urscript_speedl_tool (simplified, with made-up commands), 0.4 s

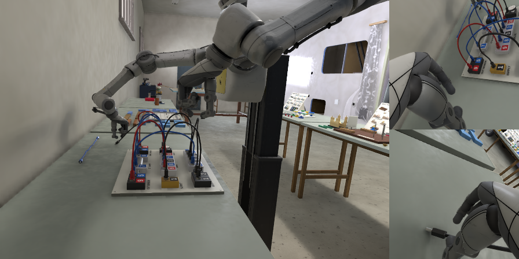R -409 352 1407, 2 100 0, 46 0 89, 12, tips 16 31 122, 18 71 124, 7 47 80, -11 43 71. L 10 96 643, 0 100 0, 81 0 -59, 12, tips 16 -30 122, 18 -71 124, 7 -47 80, -11 -43 71. Base. Camera 400, 1 20 98, 100 -5 0

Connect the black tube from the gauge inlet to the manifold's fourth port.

right: speedl(in_tool([-0.015, -0.008, 0.035, -0.07, -0.04, 0.10]), a=5)
right: rq_move(227)
right: set_thumb([0.000, 0.003, 0.000])
right: set_index([0.000, -0.003, 0.000])
right: set_middle([0.000, 0.000, 0.000])
right: set_ring([0.000, 0.000, 0.000])
left: speedl(in_tool([0.000, 0.000, 0.000, 0.00, 0.00, 0.00]), a=5)
left: rq_move(224)
left: set_thumb([0.000, 0.000, 0.000])
left: set_index([0.000, 0.000, 0.000])
left: set_middle([0.000, 0.000, 0.000])
left: set_ring([0.000, 0.000, 0.000])
set_base([0.000, 0.000, 0.000])
